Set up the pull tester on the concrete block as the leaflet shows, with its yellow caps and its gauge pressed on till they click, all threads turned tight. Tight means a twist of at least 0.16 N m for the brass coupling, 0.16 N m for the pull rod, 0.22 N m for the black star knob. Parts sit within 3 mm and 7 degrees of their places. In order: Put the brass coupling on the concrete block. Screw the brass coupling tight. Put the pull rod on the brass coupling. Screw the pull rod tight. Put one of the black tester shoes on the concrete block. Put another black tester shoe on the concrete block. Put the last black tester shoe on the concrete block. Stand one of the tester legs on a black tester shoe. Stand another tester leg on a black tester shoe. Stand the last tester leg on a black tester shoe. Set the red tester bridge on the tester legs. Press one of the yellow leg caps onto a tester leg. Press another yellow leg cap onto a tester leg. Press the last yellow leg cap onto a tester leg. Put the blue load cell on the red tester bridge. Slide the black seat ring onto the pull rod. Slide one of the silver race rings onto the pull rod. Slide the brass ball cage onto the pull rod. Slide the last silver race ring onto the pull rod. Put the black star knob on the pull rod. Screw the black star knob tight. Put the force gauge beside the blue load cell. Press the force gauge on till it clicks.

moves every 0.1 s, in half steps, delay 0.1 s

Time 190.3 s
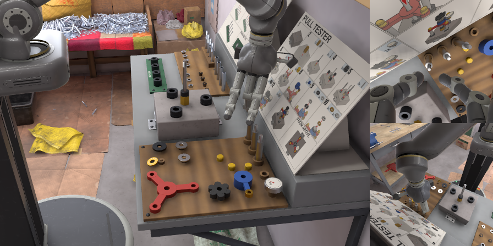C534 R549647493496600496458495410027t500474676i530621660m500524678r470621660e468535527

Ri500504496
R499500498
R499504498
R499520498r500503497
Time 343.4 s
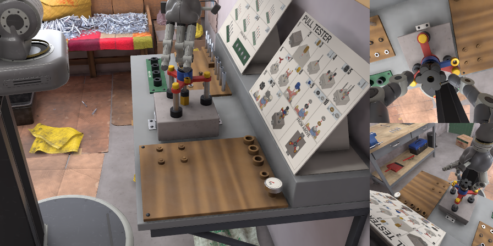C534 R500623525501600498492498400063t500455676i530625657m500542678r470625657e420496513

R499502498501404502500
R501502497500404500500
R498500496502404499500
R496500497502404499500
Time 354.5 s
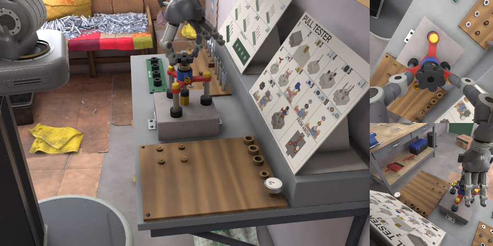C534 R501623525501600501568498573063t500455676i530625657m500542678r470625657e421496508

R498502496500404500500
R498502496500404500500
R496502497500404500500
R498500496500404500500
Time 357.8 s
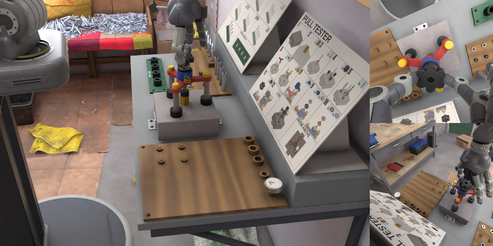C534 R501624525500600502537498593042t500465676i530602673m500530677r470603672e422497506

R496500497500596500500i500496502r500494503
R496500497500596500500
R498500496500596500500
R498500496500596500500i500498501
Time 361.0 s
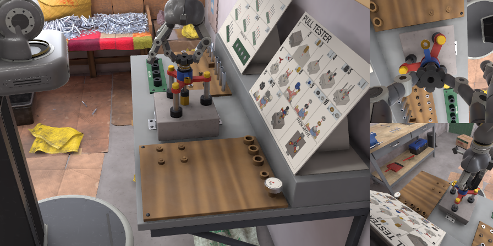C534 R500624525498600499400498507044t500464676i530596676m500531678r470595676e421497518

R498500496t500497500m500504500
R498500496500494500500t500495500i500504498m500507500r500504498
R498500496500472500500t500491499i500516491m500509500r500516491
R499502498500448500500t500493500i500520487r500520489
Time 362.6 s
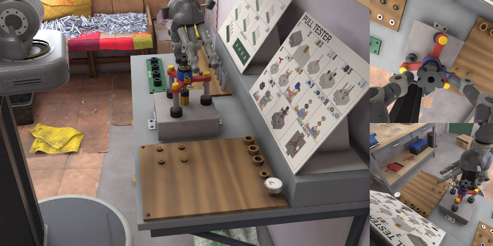C534 R501624525501600499555498416063t500456676i530624657m500542678r470625657e420496513

R499500498502404499500
R500502496500404500500i500501499
R501502497500406500500
R499500498500404500500
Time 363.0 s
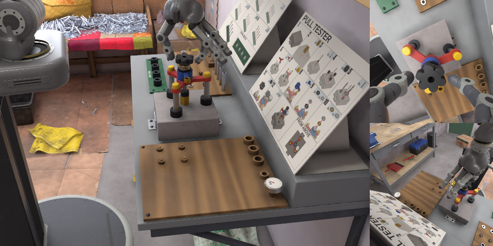C534 R501624525502600500597498477063t500456676i530625656m500542678r470625657e420496511

R499500498500404500500
R498500496500404500500
R498502496500404500500
R497502499501412502500
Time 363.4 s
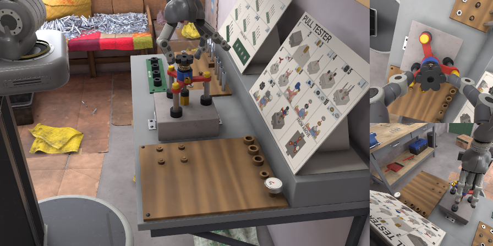C534 R501624525501600501587498550063t500456676i530625656m500542678r470625657e421496509

R497502499501428502500
R498502496500452500500t500505500m500495500
R498502496500480500500
Rt500505500
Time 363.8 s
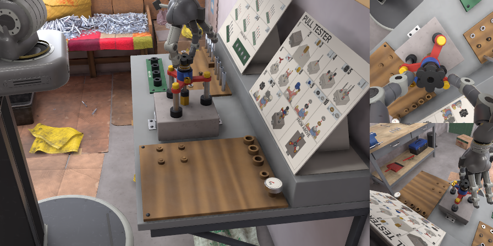C534 R501624525500600501554499584057t500458676i530625657m500539678r470625657e421497507

Rt500505500m500495500
R499500498500504500500t500505500m500496500
Rt500505500m500495500
Rt500505500m500496500
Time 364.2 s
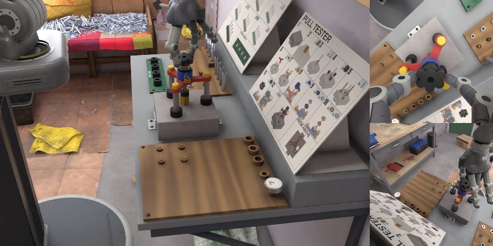C534 R501624525500600501555499583048t500463676i530625657m500534678r470625657e422497507

R498502496502502499500t500500499m500496501
R498502496502514499500m500496500
R498502496500538500500t500505499i500499501m500495499r500499501
R498502496500562500500t500510498i500493506m500489496r500494505
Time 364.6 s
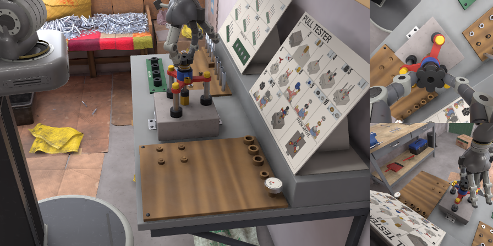C534 R501624525501600502562498578046t500462676i530625657m500532678r470625657e421497507

R498500496500582500500t500515497m500483495r500493506
R498500496500592500500t500513497i500493506m500483495r500493506
R499500498500594500500t500513497i500492506m500482495r500492506
R499500498500594500500i500492506r500492506
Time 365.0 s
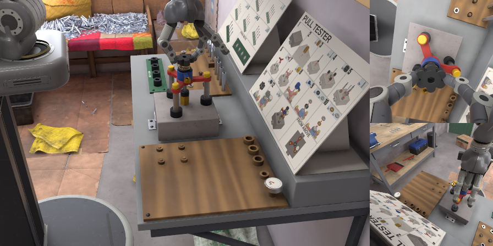C534 R501624525501600501597499525042t500465676i530618663m500531678r470618663e421496509

R498500496500594500500i500492506r500492506
R498500496500594500500i500492505r500492505
R498500496499594498500i500492505r500492505
R498500496499596498500i500493504
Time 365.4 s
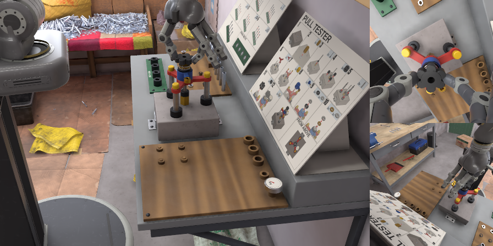C534 R501624525501600500589499454042t500465676i530608670m500531678r470608670e420496511

R498500496500590500500i500492504r500493504
R498502496500574500500
R498502496500552500500t500512497i500494503
R497500495502526499500i500494502r500497501
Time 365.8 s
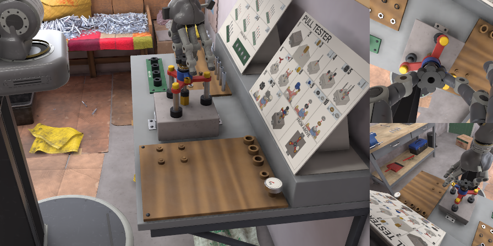C534 R501624525501600498545498411042t500465676i530600674m500531678r470601674e420496513

hold
Ri500497501r500497501
Rr500496501
Rt500507499m500490498r500498501
R498500496500502500500t500501500m500499500r500501500
Rt500499500m500501500r500503499
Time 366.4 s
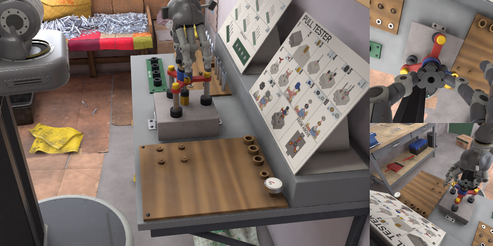C534 R501624525501600499540499409044t500465676i530595676m500532678r470596676e420496513

Rt500497500m500503500
R498492496t500496500m500504500
R498472496t500494500i500507497m500506500r500507496
R501452488500492500500t500494500i500516491r500516490
R508442465500474500500t500497500i500517491r500518489
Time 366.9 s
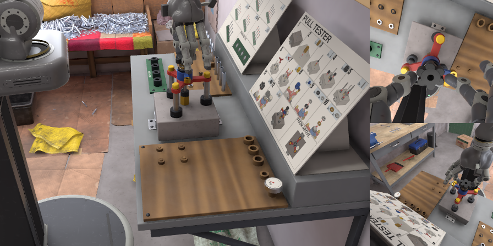C534 R501619524501600499541498409054t500460676i530598675m500537678r470601673e417495512

R516458441500454500500t500501500i500516490m500500499r500518488
R520500422501438502500i500513491m500499500r500512491
R526532412500430500500i500512491r500507494
R525544410500428500500i500509493r500503497
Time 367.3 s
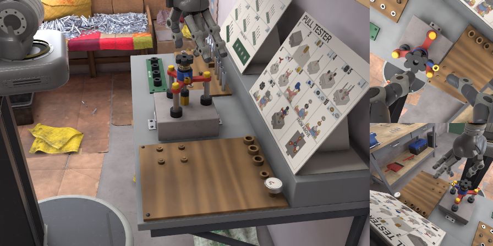C534 R504613513502600499568498426056t500459676i530615664m500538678r470621660e416495510

R525542410498428501500r500505496e548516470
R527542409499426498500i500502498r500503497
R531544407499424498500r500505496
R537544411499424498500r500502498
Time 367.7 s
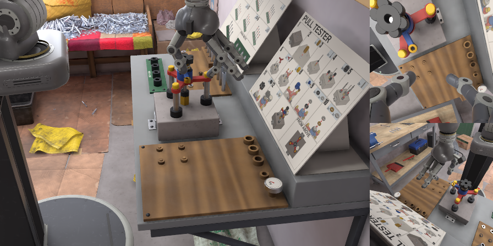C534 R510623494501600500597499475055t500459676i530624658m500538678r470623659e427499503

R540544414500424500500
R546546416499422498500
R553548417501418497500
R558546418501418497500
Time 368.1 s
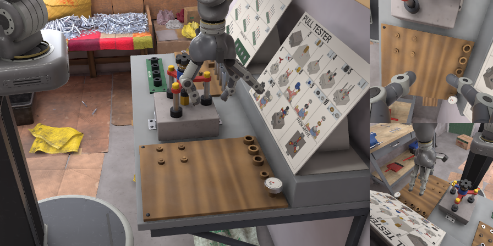C534 R520632475501600501594499534055t500459676i530624657m500538678r470624657e440507491

R562546421499420498500
R566546426499420498500
R571546430499420498500
R574546433499422498500
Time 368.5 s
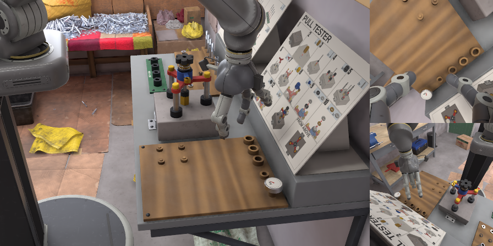C534 R534643457500600503555498584055t500459676i530625657m500538678r470624657e453522476

R575546435498422496500
R571548441500424496500
R565548446499430498500
R546548462499452498500
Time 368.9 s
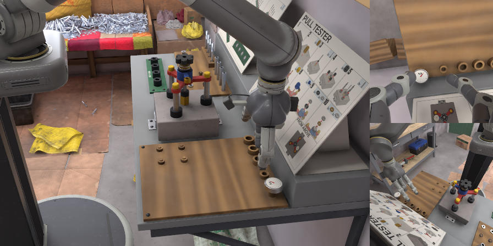C534 R552654441498600503490497599055t500459676i530625657m500538678r470624657e467549464

R523546480499478498500
R505530493498492496500
hold
R500502500
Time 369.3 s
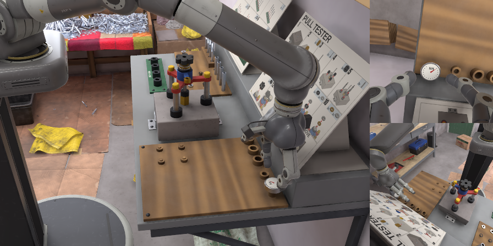C534 R556662437499600503473497596055t500459676i530625657m500538678r470624657e470557462

hold
hold
hold
hold
R501500502
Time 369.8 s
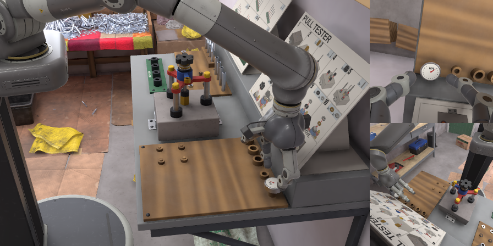C534 R556662437499600502473498596055t500459676i530625657m500538678r470624657e469556462

hold
hold
hold
R499522498
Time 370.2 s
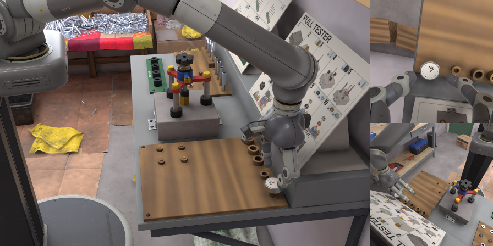C534 R557662437499600502473498596055t500459676i530625657m500538678r470624657e469556463

R501540497
R502546499
R502536499t500505500m500495500
R499520498
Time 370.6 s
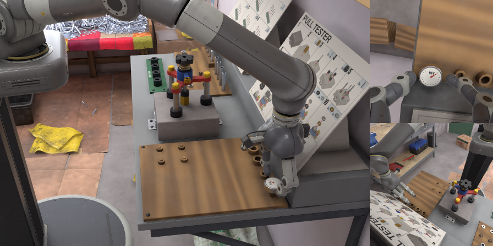C534 R557669437499600502473497596055t500459676i530625657m500538678r470624657e471560462

Rt500506500m500495500
R499502498t500506500m500495500
Rt500506500m500495500
Rt500506500m500495500
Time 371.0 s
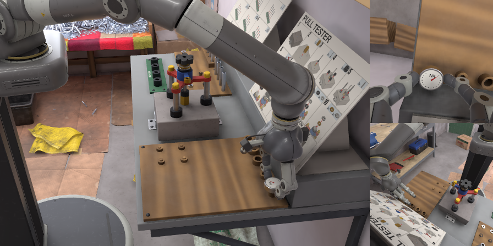C534 R557671437499600502473498596043t500466676i530625657m500532678r470624657e471562462

Rt500503499m500496499
Rt500507498i500495505m500489497r500495504
Rt500511496i500493506m500482494r500493506
Rt500512496i500493506m500481494r500493506
Rt500513496i500492506m500480494r500492506
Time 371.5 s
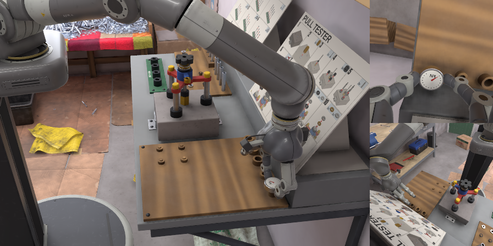C534 R557671437499600502473498596039t500468676i530620661m500530678r470620661e471562462

R498498501t500512497i500492506r500492506
R498482501i500492506r500492506
R495464507500502500500i500492505r500492505
R475454532500512500500i500492505r500492505
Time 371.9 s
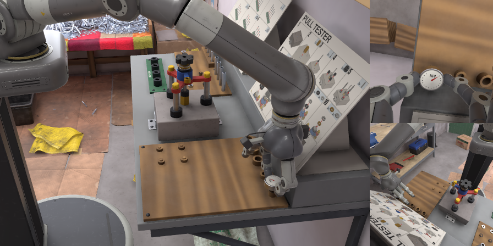C534 R557668437499600502473498596039t500468676i530611668m500530678r470611668e471560462

R456452557501524502500i500493504r500492505
R449448569501528502500i500492504r500492505
R447448570500528500500
R445450571501530502500i500494503r500496502
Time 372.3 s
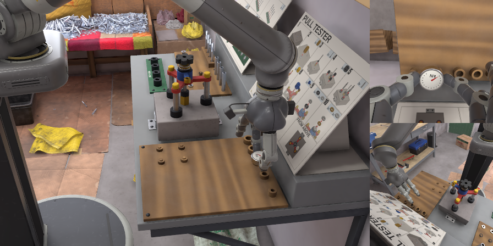C534 R547656450500600502491498600039t500468676i530602673m500530678r470601674e465542466

R445448571501530502500i500494503
R448448572501528502500
R448448572503528501500r500499500
R447450570503530501500
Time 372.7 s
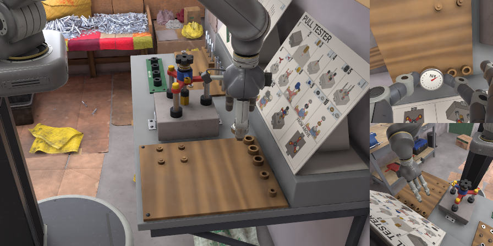C534 R536645466501600502514498599039t500468676i530595676m500530678r470599675e455524476

R447450570502530504500r500498501
R446448568502530504500r500497501
R446448568501528502500
R446448566501528502500
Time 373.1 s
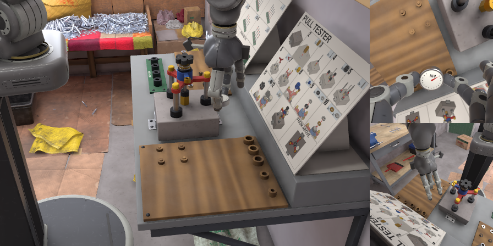C534 R524633482501600502536498593039t500468676i530595676m500530678r470596676e443510486

R446448566503530501500
R446448564503530501500
R446448562503528501500
R447450566501528502500
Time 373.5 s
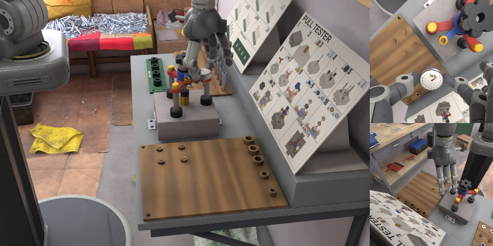C534 R512621498502600502557498582039t500468676i530595676m500530678r470595676e429500497

R453456563501526502500
R467486543501518502500
R483514519502508504500
R495516504
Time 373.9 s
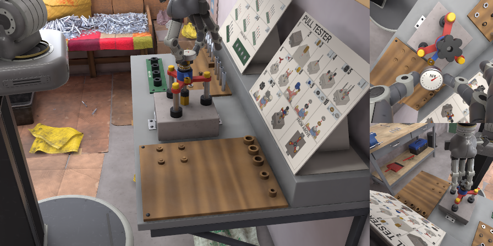C534 R503615510502600501570498572039t500468676i530595676m500530678r470595676e416495503

hold
R497500499502500499500
hold
hold
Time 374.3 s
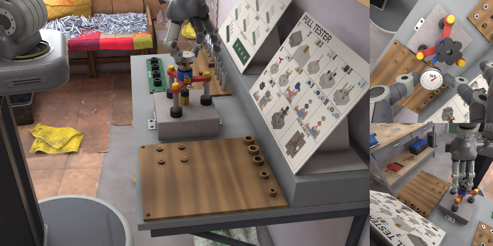C534 R503616511501600502570498571039t500468676i530595676m500530678r470595676e417495503

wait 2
R498500496
R497500495
hold
R498502496
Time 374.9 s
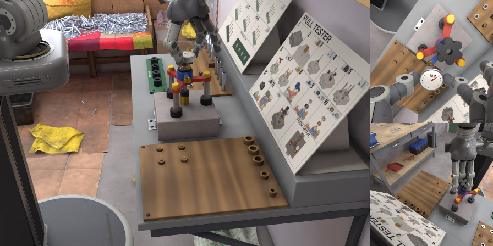C534 R503616511501600502570498571039t500468676i530595676m500530678r470595676e417495503

hold
hold
R498518496
R498534496
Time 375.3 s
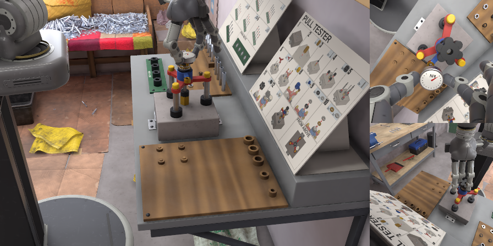C534 R503617510501600502570498571039t500468676i530595676m500530678r470595676e417495503

R498540496501500497500
R496536497
R496526497
R498520496
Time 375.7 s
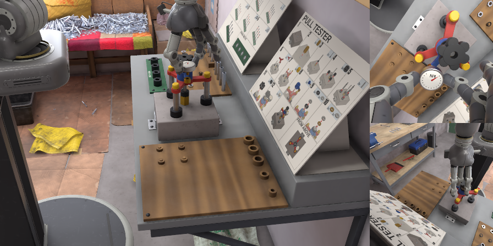C534 R503624510502600502570497571039t500468676i530595676m500530678r470595676e421497502

R498518496
R499516498
R499510498
hold
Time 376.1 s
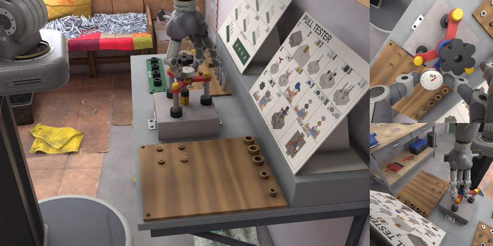C534 R503629510502600502570497571039t500468676i530595676m500530678r470595676e424498502

hold
R498502496500502500500t500509498m500485496
Rt500503499m500495499
Rt500499500m500501500
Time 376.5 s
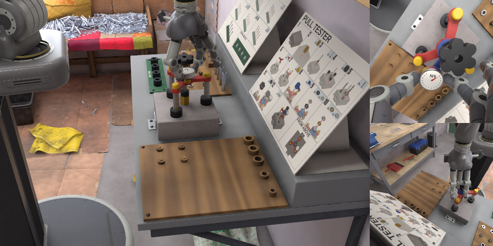C534 R503629510502600502570497571040t500468676i530595676m500531678r470595676e424498502

R498502496500504500500t500498500m500502500
R498502496500518500500t500497500m500503500
R497502499502534499500t500496500m500504500
R497500499502550499500t500495500i500514492m500505500r500515492
